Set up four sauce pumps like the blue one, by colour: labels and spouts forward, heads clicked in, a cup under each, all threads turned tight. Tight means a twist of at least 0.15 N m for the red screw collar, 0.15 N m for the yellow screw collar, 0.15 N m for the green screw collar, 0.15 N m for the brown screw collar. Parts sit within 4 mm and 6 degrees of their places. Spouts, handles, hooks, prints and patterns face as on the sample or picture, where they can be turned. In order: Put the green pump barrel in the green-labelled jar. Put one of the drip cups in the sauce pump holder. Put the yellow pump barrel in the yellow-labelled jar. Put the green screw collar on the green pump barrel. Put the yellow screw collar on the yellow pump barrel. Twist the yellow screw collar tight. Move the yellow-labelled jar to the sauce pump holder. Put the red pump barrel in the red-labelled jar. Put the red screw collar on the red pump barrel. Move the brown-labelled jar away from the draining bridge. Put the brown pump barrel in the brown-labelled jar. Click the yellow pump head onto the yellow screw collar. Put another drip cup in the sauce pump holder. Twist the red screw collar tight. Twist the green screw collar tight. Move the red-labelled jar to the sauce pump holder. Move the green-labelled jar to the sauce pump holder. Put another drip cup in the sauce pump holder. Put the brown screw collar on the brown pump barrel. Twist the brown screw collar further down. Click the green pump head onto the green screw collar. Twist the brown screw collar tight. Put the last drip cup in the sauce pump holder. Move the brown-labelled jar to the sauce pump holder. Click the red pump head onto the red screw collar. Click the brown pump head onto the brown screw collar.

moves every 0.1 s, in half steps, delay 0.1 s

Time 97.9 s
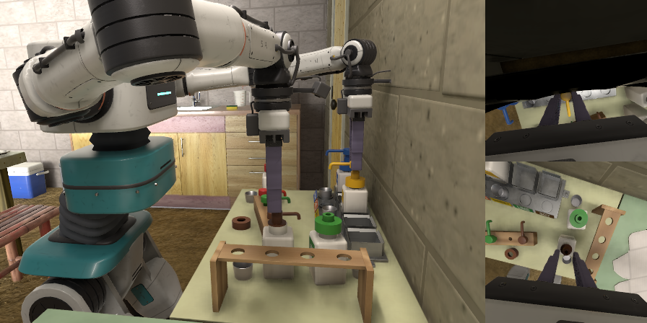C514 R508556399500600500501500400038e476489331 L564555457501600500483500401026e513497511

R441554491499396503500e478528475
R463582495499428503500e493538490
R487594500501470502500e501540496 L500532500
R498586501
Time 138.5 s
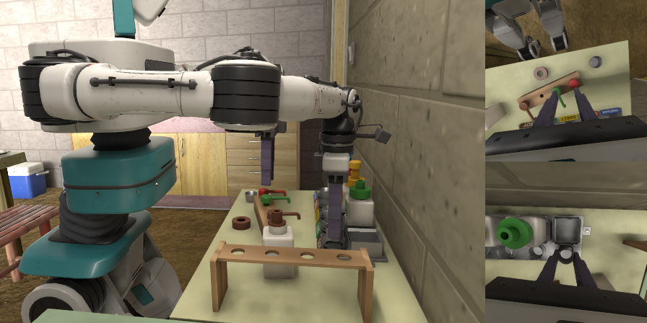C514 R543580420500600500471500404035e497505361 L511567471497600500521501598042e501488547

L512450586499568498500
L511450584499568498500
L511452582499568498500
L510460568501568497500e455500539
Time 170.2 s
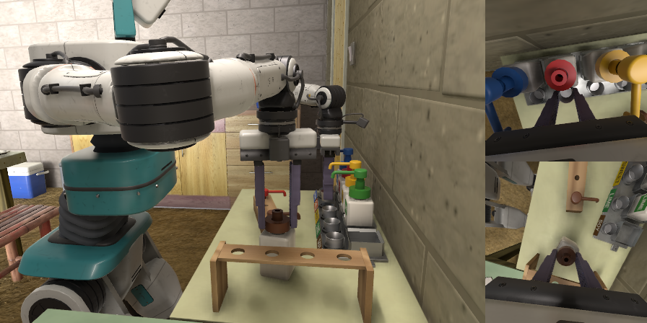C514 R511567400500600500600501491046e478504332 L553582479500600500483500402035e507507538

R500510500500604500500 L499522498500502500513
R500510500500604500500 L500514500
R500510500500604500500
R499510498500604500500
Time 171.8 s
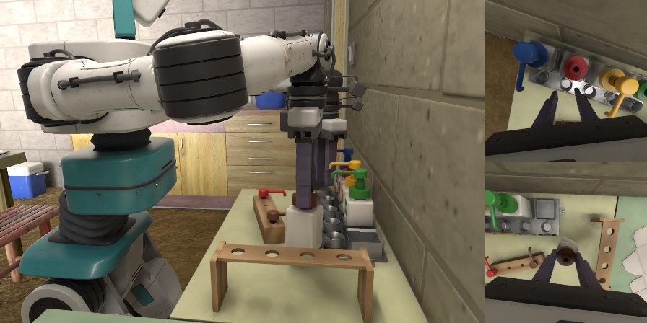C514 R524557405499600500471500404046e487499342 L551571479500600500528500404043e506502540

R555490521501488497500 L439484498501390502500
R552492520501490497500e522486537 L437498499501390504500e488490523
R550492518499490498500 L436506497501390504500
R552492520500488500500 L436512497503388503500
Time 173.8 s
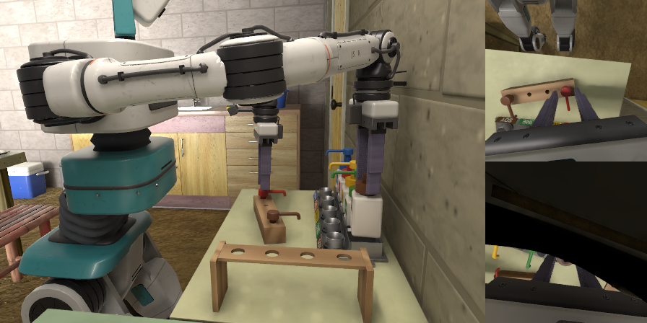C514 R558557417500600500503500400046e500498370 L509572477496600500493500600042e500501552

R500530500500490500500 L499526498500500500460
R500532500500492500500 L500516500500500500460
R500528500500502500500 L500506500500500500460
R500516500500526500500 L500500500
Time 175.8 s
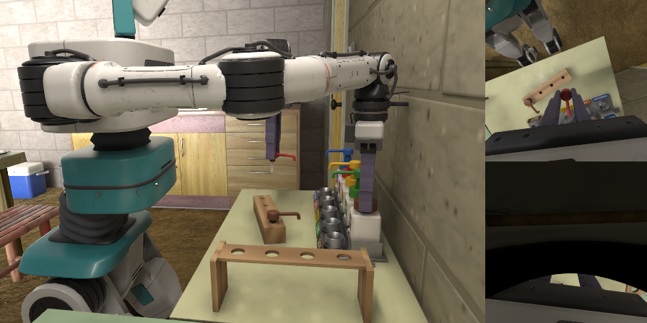C514 R557565418500600500465500406045e500502369 L517551477496600500547502588026e501493549

L575486500495610497500e512504479
L577492499497612499500e515506474
L577494497497612497500e516504470
L575494498497608497500e514502471
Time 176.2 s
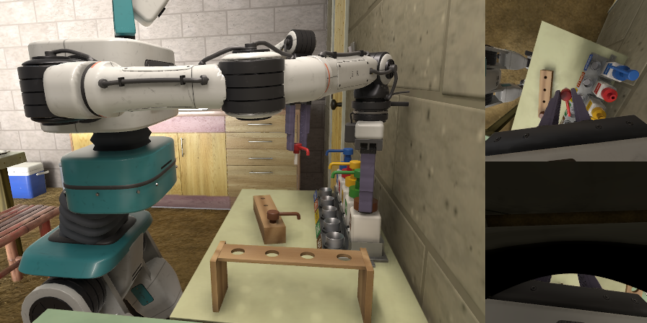C514 R557565418500600500465500406045e500502369 L534547477497600500597503524026e504493544

L573494500497606497500
L573494500499606496500
L573494498499606496500
L571492499499606496500
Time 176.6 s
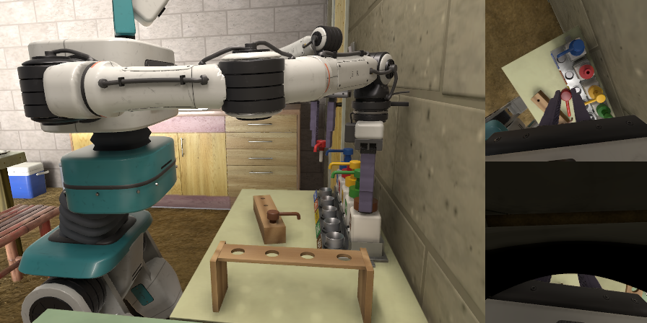C514 R557565418500600500465500406045e500502369 L548545477498600500589502454026e507493536

L571492499499606496500
L560494498499608496500
L546496498499610496500
L527496500501578497500
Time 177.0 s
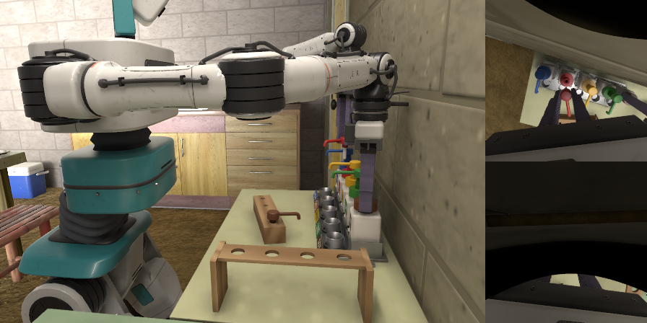C514 R557565418500600500465500406045e500502369 L565544477499600500518500402026e510492525

L511498501501532497500
hold
hold
R500502500500496500500 L498512501
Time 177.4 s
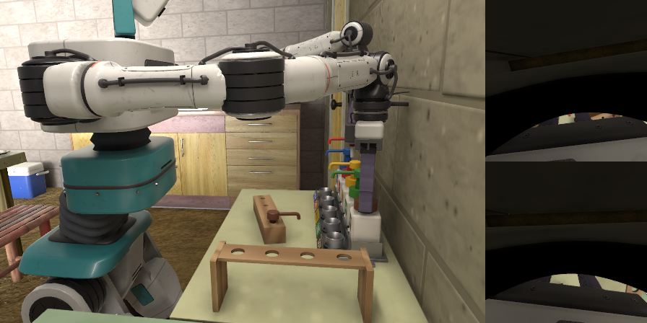C514 R557565418500600500465500406045e500502369 L568543477500600500482500402026e511492523

R500500500500488500513 L496524501
L498526501
L500522500
L500526500
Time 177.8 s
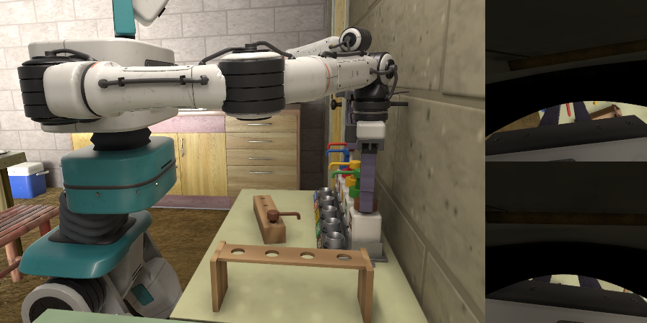C514 R557565418500600500470500405045e500502369 L568547477500600500483500402026e511494524

L500530500
L500532500
L500538500500502500500
L500542500
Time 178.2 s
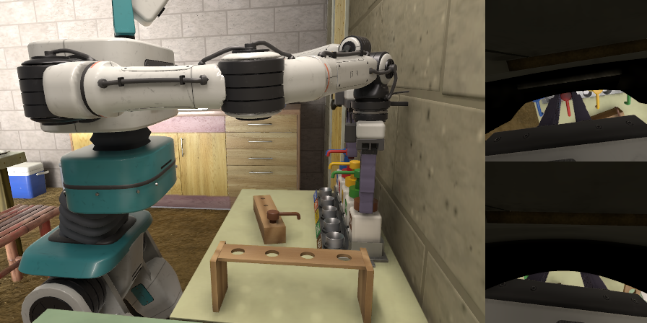C514 R557565418500600500470500405058e500502369 L568552477500600500483500402026e511496525

R503498501 L501550502
R501472502 L501540502
R493444504 L500532500
R464450518e495470485
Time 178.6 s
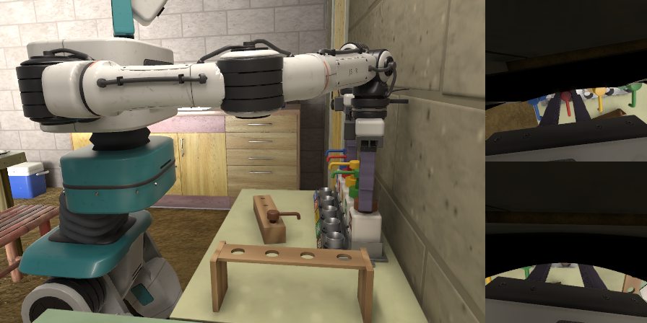C514 R557562418500600500470500405058e500501369 L568555477501600500482500402026e511498526

R435472528501492502484e492478473
R433494527501450502500
R444508523499408503500
R452516521499390504500
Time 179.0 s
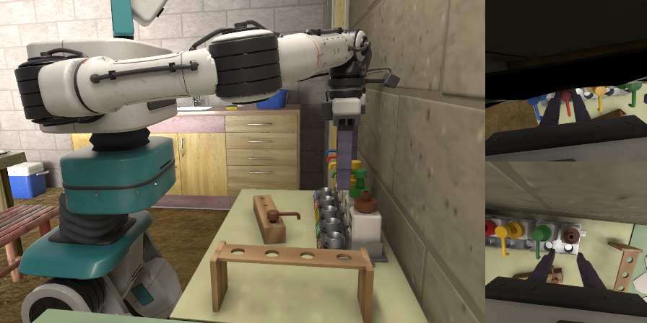C514 R545555423501600500486500401045e498497364 L568555477501600500482500402026e511498525

R454516520501386504500
R456514520501386504500e498508492
R456514520501386502500e498506494
R454516520501386502500e499508496
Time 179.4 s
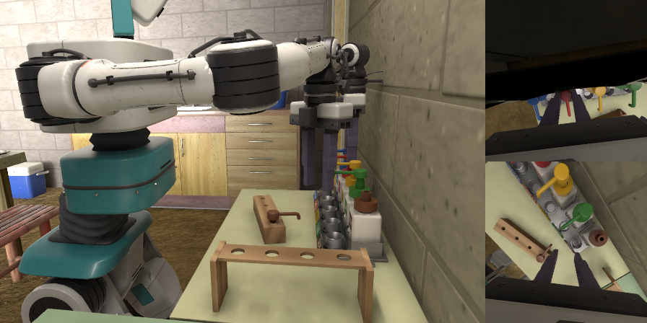C514 R535557427500600500558500418042e498499362 L568555477501600500482500402026e511498526

R454516520501386504500e499510498
R454514520501386504500e500508500
R454514520503386503500e500506500
R456518520503386503500
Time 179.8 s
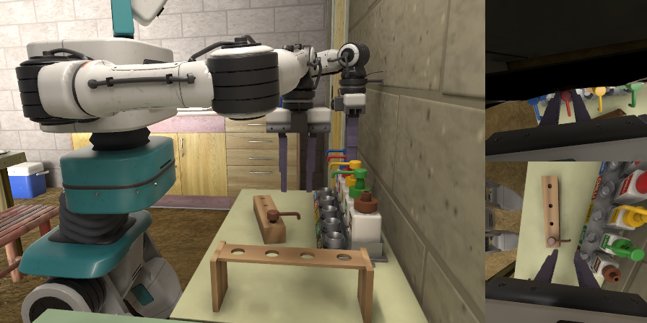C514 R524560431499600500600501492042e498501362 L568555477501600500482500402026e511498526

R460524519503386503500
R471534513503386503500
R482538510503386503500
R491532505505386503500e499512498
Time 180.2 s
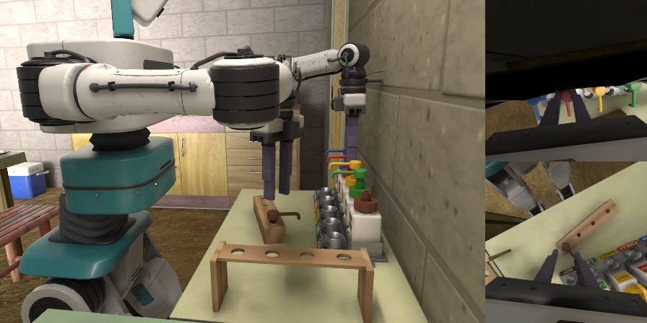C514 R513565435497600500561502579042e498505363 L568555477501600500482500402026e511498526

R499524503505394503500 Le502508499
R504512499503434501500
R504506501
hold
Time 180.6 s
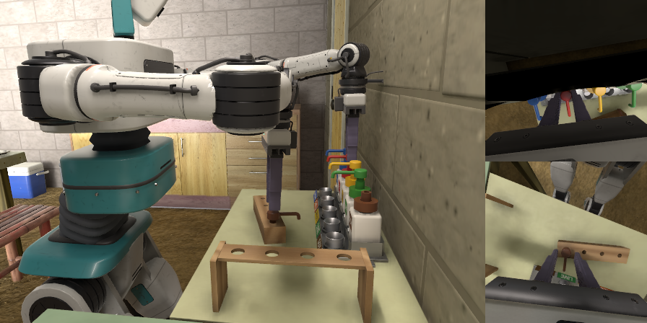C514 R512570436496600500494500600042e498506363 L568555477501600500482500402026e511498526

R504502499500500500500
hold
R503502501 L500530500
R503514501 L500524500
R503528501 L500516500
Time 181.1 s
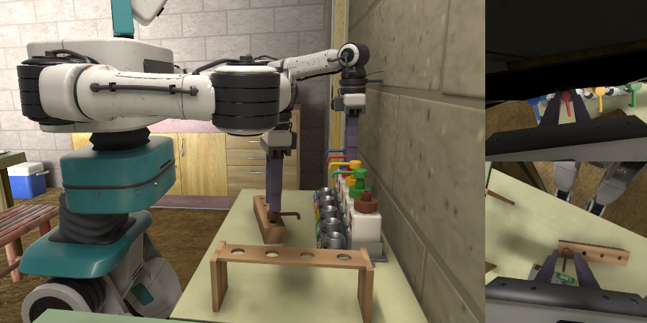C514 R512571436496600500493500600042e498506363 L568555477501600500482500402026e511498526

R502532499 L500508500
R500528500500500500460 L500502500501500502516
R500518500500500500460
R500506500500500500460
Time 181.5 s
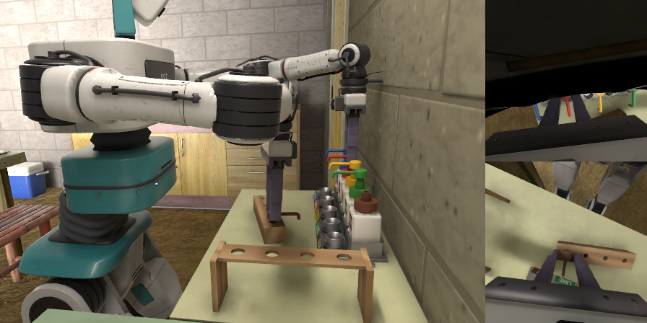C514 R512577436496600499493500600042e498510363 L568555477501600500482500402026e511497526

hold
R500500500500500500462
hold
hold
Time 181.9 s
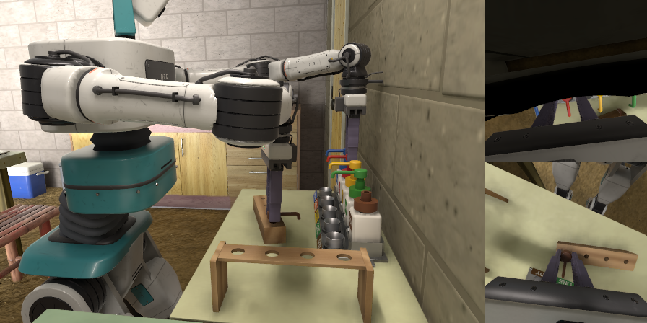C514 R512577436496600499493500600026e498510363 L568556477500600500482500402042e511497525

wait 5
L498494501
L497468503
R500496500 L494444506
R500472500 L483446514
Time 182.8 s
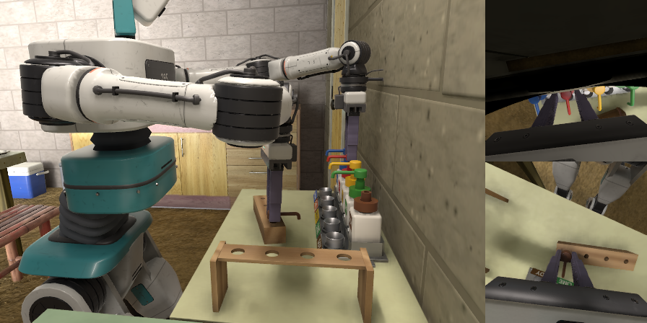C514 R512577436496600499493500600026e498510363 L567553477500600500482500402042e511496526

R502442499 L473460521
R506418498 L465478530
R511408495500508500500 L459494531
R520422492498548501500 L461508529
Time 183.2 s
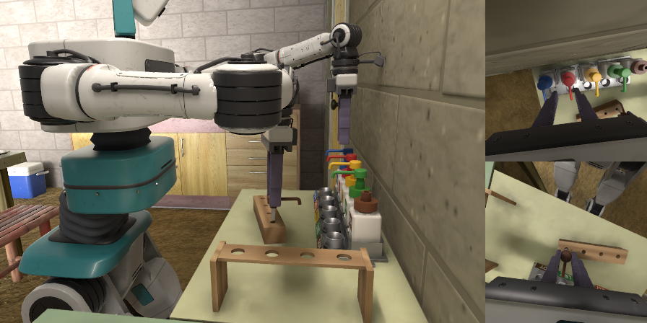C514 R513566436496600500493500600026e498504363 L562543482501600500482500402042e508492532

R527440487496588501500 L470514524
R539454484496606499500 L482518516
R549464481495610497500e498472501 L492518507
R554474479495610497500e498474501 L498512501
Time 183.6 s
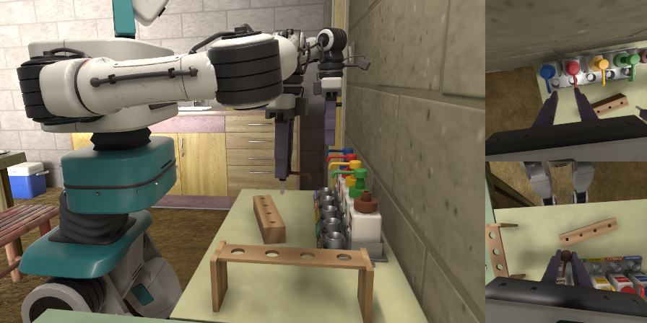C514 R519551433496600500547502588026e498497363 L555546487501600500482500402042e505494541

R556482478497610499500e499480503
R557488476497610499500e499484503 L500502500
R559492475497610497500e499488504
R559494475497610497500e500486506
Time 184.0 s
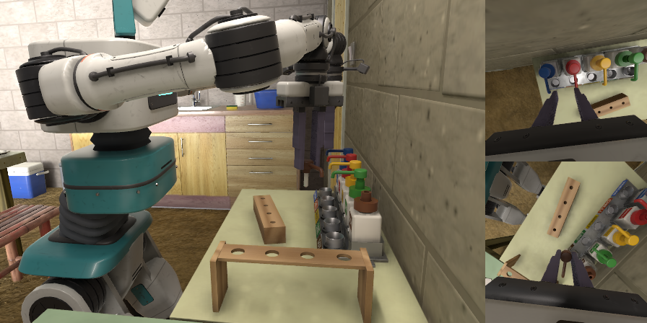C514 R531547428497600500597503523026e497492363 L555547487500600500482500402042e505495541

R559494475497610499500
R560492477497610499500
R558494478497608499500
R557494476497608497500
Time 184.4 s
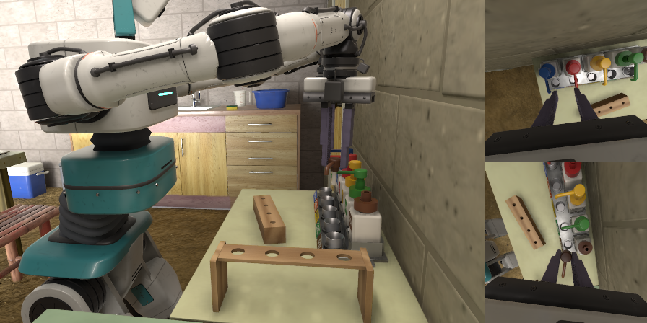C514 R544545423498600500581502442026e498490366 L555547487500600500482500402042e505495541

R552494478497610497500e505490524
R541496483499610498500e501486516
R528496489499602498500
R515498495499562498500
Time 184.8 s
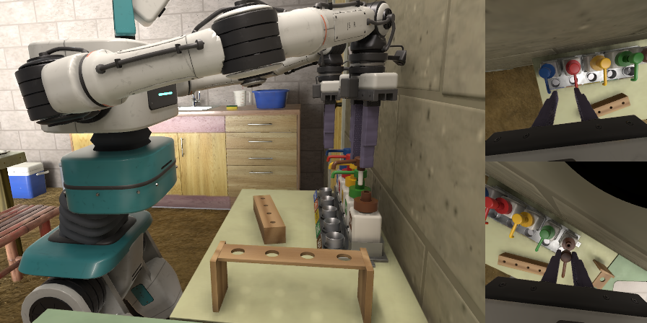C514 R556544418499600500510500401026e499488371 L555547487500600500482500402042e505495541

R504500499499520498500
R500500500
hold
R500502500
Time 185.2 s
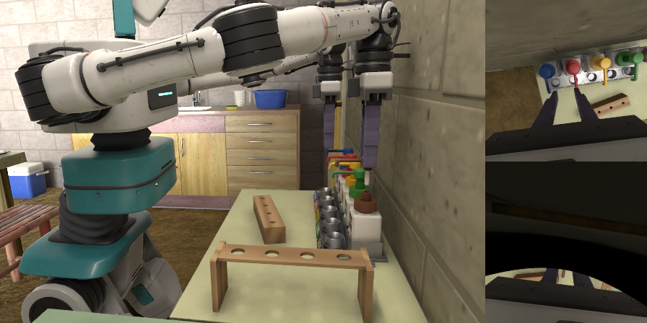C514 R557543418500600500483500402026e499488372 L555547487500600500482500402042e505495541

R500512500
R500520500
R500524500500502500500
R500524500
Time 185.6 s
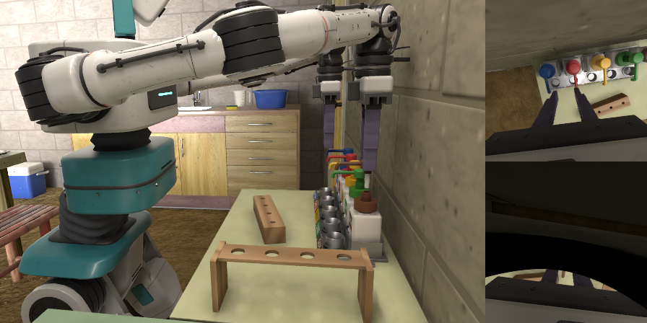C514 R557546418500600500483500401026e499489372 L555547487500600500482500402042e505495541

R500526500
R500530500
R499532498
R501540497
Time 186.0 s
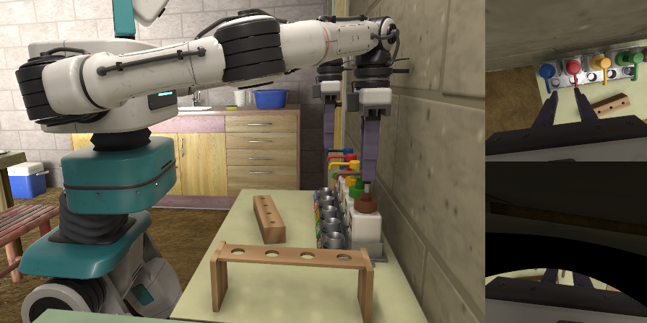C514 R558550418500600500482500402026e500492371 L555547487500600500482500402042e505495541

R501542497
R501552497
R501544497
hold
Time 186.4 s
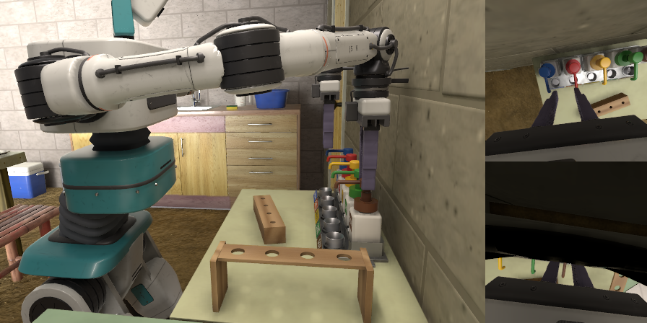C514 R557555418501600500482500402026e500495370 L554547487500600500482500402042e505495541

hold
hold
R499524498
R499516498
R499510498
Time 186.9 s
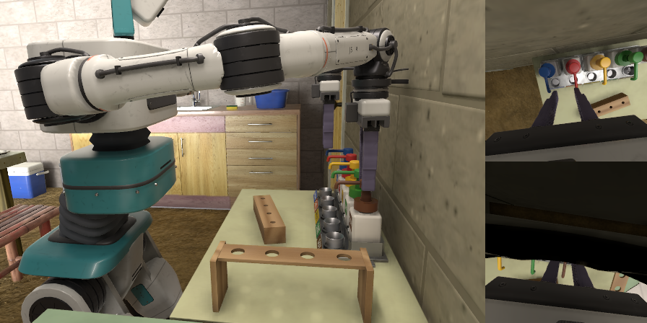C514 R557555418501600500482500402026e500495370 L554547487500600500482500402042e505495541

R499504498501500502516
R499502498
R500502500
hold
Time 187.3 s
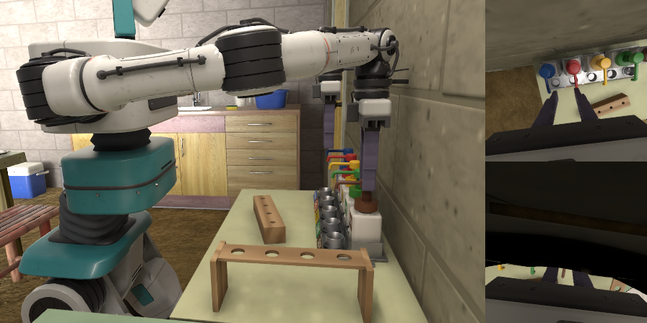C514 R558555418501600500482500402026e500495370 L555547487500600500482500402042e505495541

hold
hold
hold
hold
R496472499 L490500503500500500528
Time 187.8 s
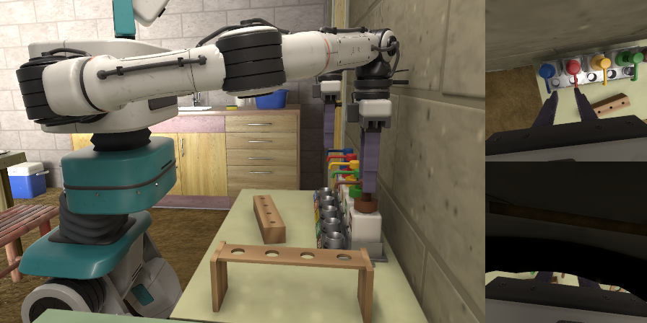C514 R558555418500600500482500402042e500495370 L555547487500600500482500402042e505495541

R482446497500500500528e492464488 L479500506
R450452493e486468460 L466500513
R416474486 L457500515
R400492483 L457500515
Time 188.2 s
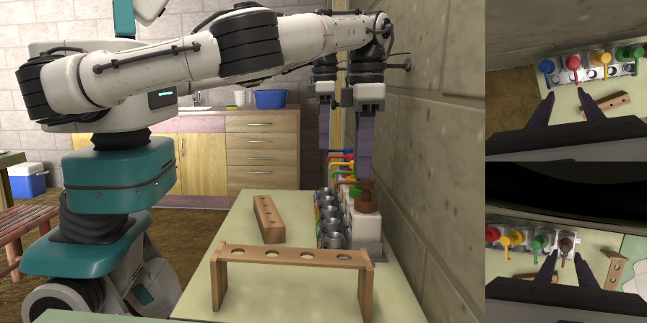C514 R552547417500600500482500402050e498490366 L551547489500600500482500402069e503495545

R399502485 L459500515
R415506489 L468502512
R436504490 L478502509
R465504494 L489500504
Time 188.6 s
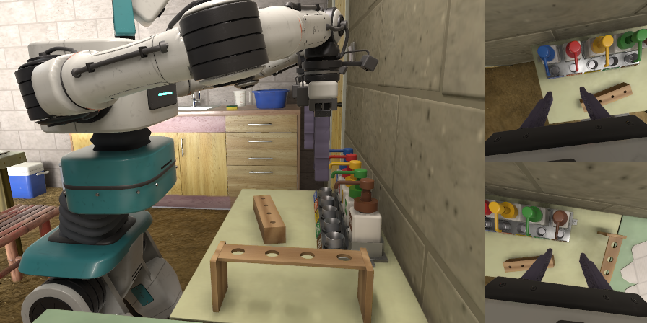C514 R533547414501600500482500402070e491490350 L542547491501600500482500402070e499496552

R487502500
hold
hold
hold
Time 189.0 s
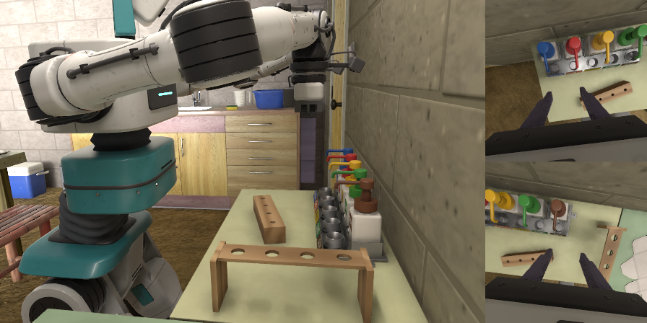C514 R527547413500600500482500402070e490491348 L540547492500600500482500402070e499496553

hold
hold
hold
hold
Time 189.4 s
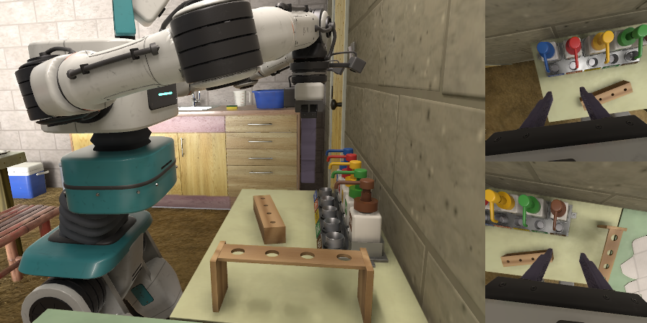C514 R527547413500600500482500402070e490491348 L540547492500600500482500402070e499496553

hold
hold
hold
hold
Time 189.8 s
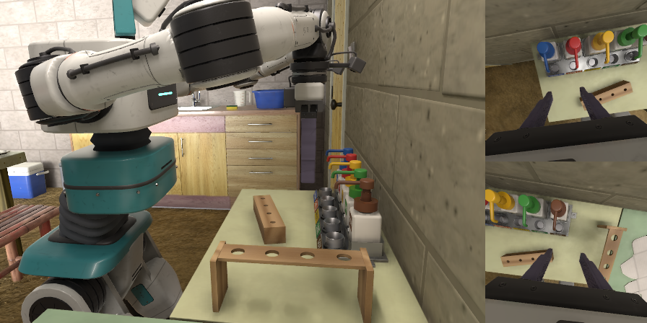C514 R527547413500600500482500402070e490491348 L540547492500600500482500402070e499496553

done
